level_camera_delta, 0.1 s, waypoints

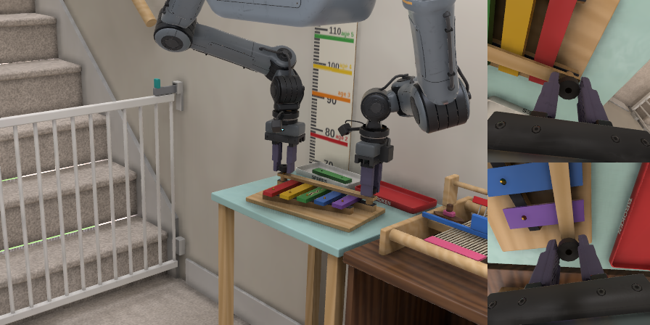R 312 552 1558, 0 100 0, 58 0 81, 29. L 113 552 1724, 0 100 -1, -88 0 48, 29. Base. Camera 622, 0 30 95, 100 -1 0

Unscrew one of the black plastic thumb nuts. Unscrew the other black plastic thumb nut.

R501501501500500500509 L501501501501499500509 B500500500
